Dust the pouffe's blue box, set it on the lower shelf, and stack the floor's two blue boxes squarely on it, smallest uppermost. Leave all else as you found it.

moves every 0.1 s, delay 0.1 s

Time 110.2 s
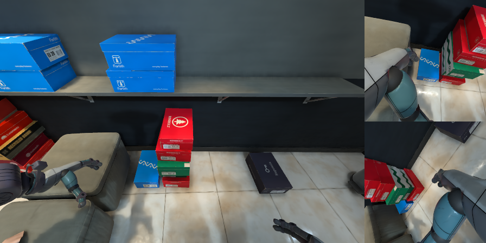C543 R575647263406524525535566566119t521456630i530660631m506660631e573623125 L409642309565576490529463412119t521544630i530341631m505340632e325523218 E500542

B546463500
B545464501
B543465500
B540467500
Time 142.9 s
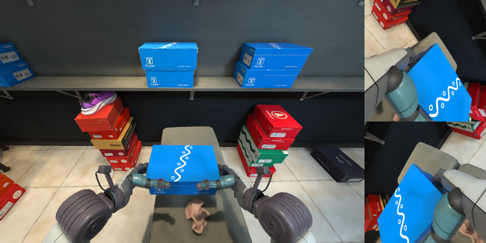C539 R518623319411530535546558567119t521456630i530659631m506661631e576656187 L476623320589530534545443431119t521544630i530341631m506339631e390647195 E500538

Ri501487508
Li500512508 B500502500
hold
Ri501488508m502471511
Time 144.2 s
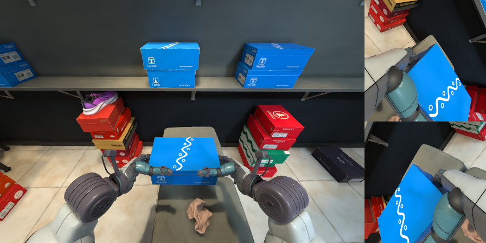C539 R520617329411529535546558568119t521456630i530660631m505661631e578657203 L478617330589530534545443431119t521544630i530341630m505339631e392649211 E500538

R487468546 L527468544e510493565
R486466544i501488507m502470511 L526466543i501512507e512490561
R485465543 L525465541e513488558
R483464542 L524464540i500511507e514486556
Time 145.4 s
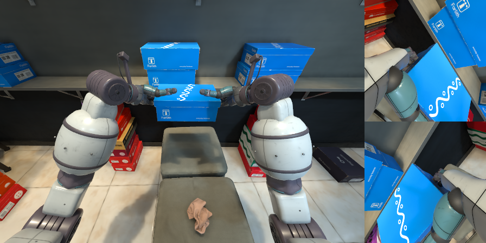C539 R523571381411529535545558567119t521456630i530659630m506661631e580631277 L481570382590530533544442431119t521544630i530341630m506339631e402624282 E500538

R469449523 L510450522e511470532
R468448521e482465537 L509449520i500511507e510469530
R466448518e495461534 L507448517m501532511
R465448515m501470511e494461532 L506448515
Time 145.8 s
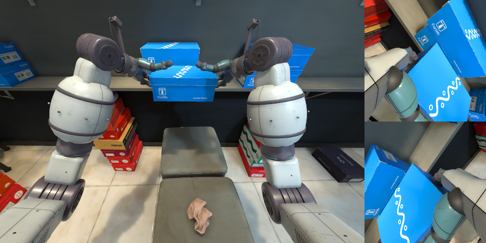C539 R519550392411529535545558567119t521456630i530660630m506661631e578615295 L477550393590529533544442431119t521544630i530340630m506339631e402609296 E500538

R465447512e482464530 L505448512
R462446509e476464527 L503447510i500510507
R460446507e487460524 L501446507
R461446504501491508500e487460522 L501447504
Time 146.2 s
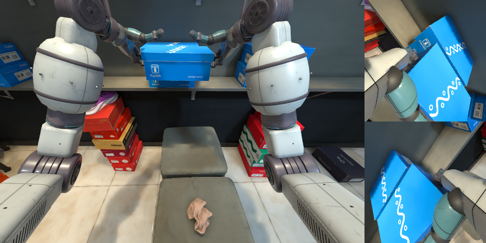C539 R513528399411529535545558567119t521456630i530660630m506661631e578595308 L471528399590529533544442431119t521544630i530341631m506339631e401591307 E500538

R462450502e479466519 L503451502
R462455500e482470515 L503456502
R465465499i501489507e492476510 L505465501501511492500
R470475499e492486506 L510475499
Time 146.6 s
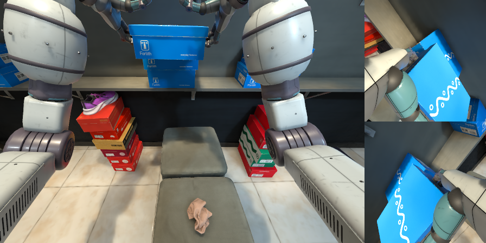C539 R505508401411529535546558567119t521456630i530659630m506660631e577575317 L463508402590529533544442431119t521544630i530340631m506339631e400575313 E500538

R476486499 L516487499
hold
L520500499
Ri501490507
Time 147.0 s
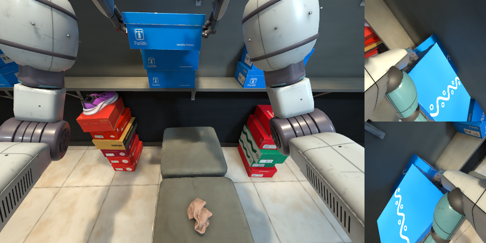C539 R502502402411529536546559567119t521456630i530659630m506660631e578568319 L461502402590530532544442431119t521544630i530340631m506339631e399570315 E500538

Li500510506
R480499498502490508500 L520500499
R480500504 L520500506
R480500513 L520501515
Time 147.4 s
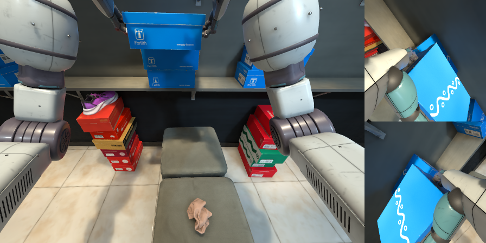C539 R502502402411529536546558567119t521456630i530660631m505661631e578568319 L461502402590529532544443431119t521544630i530341631m505339631e399570315 E500538

R480501524 L520502526i501510506
R480502533501491508500 L520502535500511492500
R480503540501492508500e482496505 L520502542i501509505
R479502545e491487505 L521502547501511492500m502531511
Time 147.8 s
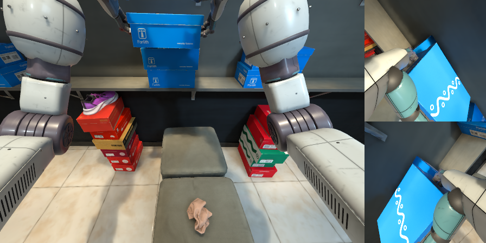C539 R502502414411529536546558567119t521456630i530660631m505660631e575565320 L461502415591530530542442431119t521544630i530341631m505340631e402566317 E500538

R480501547502492508500m502470510e490484505 L521503549
R481501546502493508500e480485506 L522502549501510491500
R480501546m503470510e473485506 L521501549501510491500
R479502545502493508500e470483507 L520502547502510492500i500508505
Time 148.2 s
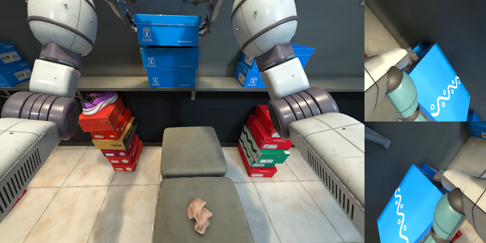C539 R503504435412529537547559566119t521456630i530660631m505660631e573555322 L461503436592529528540441430119t521544630i530341631m506340631e409555321 E500538

R478503539i501489506e471484506 L521504541
R479506532i501490506m502471510 L521506534
R479507524 L521507525
R479509517 L522509517i500507505
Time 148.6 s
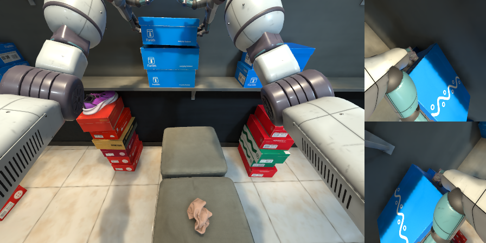C539 R503506452412529537547559566119t521456630i530659631m506659631e565545324 L461506453592529527539442429119t521544630i530341631m506340631e417541323 E500538

R478510508i500491505 L521511508m502530512
R478510501m501472510 L521510502
R478509499 L521507499
Ri498494504m499474511 L521504499m501530511
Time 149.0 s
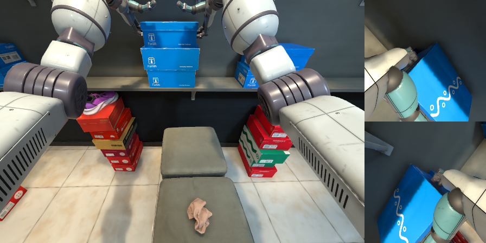C539 R503509456413529539548557567119t521456630i532657632m509658631e563545325 L461510458592529528540443428119t521544630i531341631m507340631e420540325 E500538

Rm498475511 Li499507505
Ri497495504m498476511 Lm500530512
R481506500i496496504 L519503500
R490506501i496496503m497477511 L509502502i498506504m499530511
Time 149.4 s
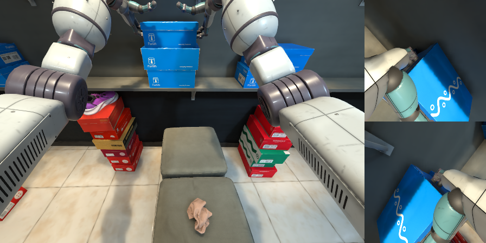C539 R503509456413529539549556567119t521456630i532658632m508658632e563545325 L461510457591529529540443428119t521544630i531341631m507340632e419541325 E500538

R502505503 L498501503i498506504
R515504504 L486500504m499527509
R524502502i500502499m497485507 L476498501i499501500m500521507
R527499493i501505497 L473495492i500495497m501511504
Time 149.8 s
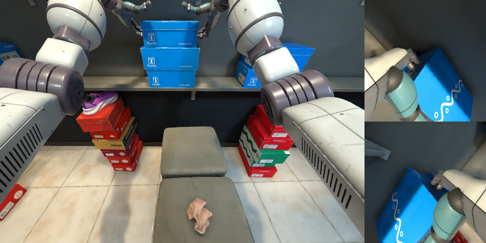C539 R509510456410526535544558569119t521456630i528654635m506643640e565545324 L456510458594526524535441427119t521544630i529347635m505360640e419537324 E500538

R525498482i502505496m498505498 L473496482i501494496m501494499
R516500469m500515494e528527492 L482499470m500478492
R506501460i501502499m501518493 L492503461i501498498m500476490
R502502452m501516492 L497504452e473549489
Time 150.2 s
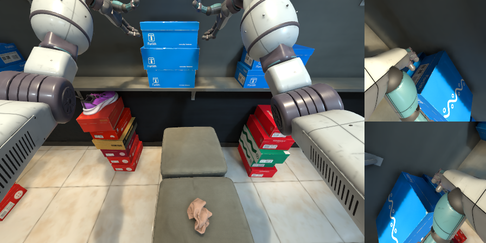C539 R517510447408523533540560570119t521456630i530659631m504648638e574552322 L447509449595523522531440426119t521544630i530341631m506352638e411543322 E500538

R501502446 L498503446m500492496
R501503443 L497504443
R501505443 L498506443
R501511445e523530484 L498510444
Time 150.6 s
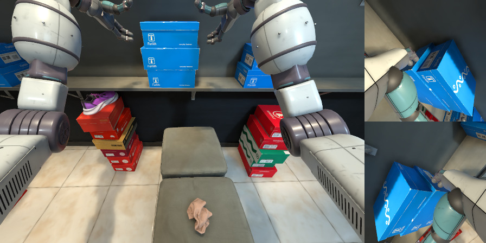C539 R517511424408522533540560570119t521456630i530660631m505660632e584568317 L446511427595522523532441426119t521544630i530341630m506340632e400564316 E500538

R500514446e523529482 L498515446
R500517447 L498518447
R500519448 L498519449
R500518456 L499518457
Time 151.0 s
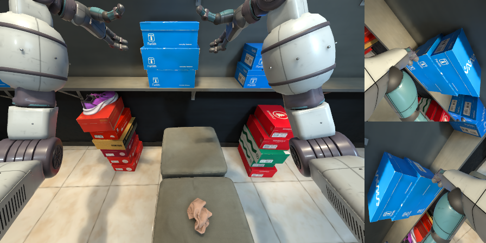C539 R517517402408522533539560570119t521456630i530660631m505660632e593581310 L444517404595522523531441426119t521544630i530341630m506340632e392581308 E500538

R500514467 L500514467499502500500
R500508481 L500509480
hold
R499501499
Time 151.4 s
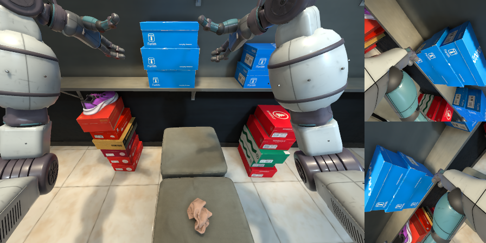C539 R517522390408522532539560570119t521456630i530660631m505660632e598589304 L444522392595522522531440426119t521544630i530341630m506340632e388591301 E500538

hold
hold
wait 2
L500500499
hold
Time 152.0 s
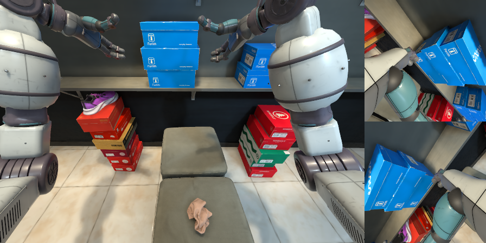C539 R517522390408522532539560570119t521456630i530660631m505660632e598589304 L444522392595522521530440426119t521544630i530341630m506340632e388591301 E500538

hold
hold
hold
hold
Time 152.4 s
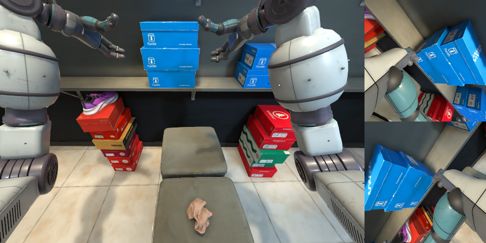C539 R517522390408522532539560570119t521456630i530660631m505660632e598589304 L444522392595522521530440426119t521544630i530341630m506340632e388591301 E500538

hold
hold
hold
hold
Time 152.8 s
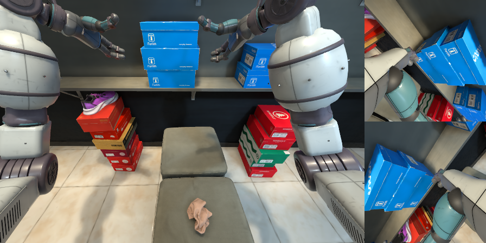C539 R517522390408522532539560570119t521456630i530660631m505660632e598589304 L444522392595522521530440426119t521544630i530341630m506340632e388591301 E500538

done
